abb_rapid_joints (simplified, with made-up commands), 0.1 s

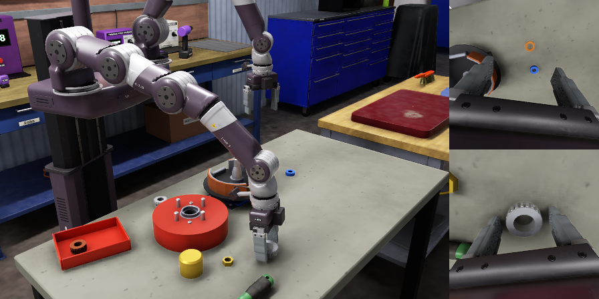R joints 2 100 -3 34 0 44 -1, 615 -203 16, 8 0 -100, 2 100 0, 76. L joints 13 26 33 93 0 27 -55, 432 275 220, 0 0 -100, 67 75 0, 94. Torso joints 904. Base. Camera 869 -1058 668, -36 84 -40, 92 39 -1
T_ROB_R: MoveAbsJ [1.6,100.3,-3.1,34.4,0.5,43.5,-0.6], v10, fine, tool0;
T_ROB_R: g_MoveTo 76.0;
T_ROB_L: MoveAbsJ [13.1,26.2,33.3,93.4,0.1,26.8,-54.9], v10, fine, tool0;
T_ROB_L: g_MoveTo 93.6;
Set_torso [903.9];
Set_base [0.0,0.0,0.0];

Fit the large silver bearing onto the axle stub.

T_ROB_R: MoveAbsJ [1.6,100.4,-3.2,34.4,0.4,43.6,-0.5], v10, fine, tool0;
T_ROB_R: g_MoveTo 36.0;
Set_base [0.1,0.0,0.0];
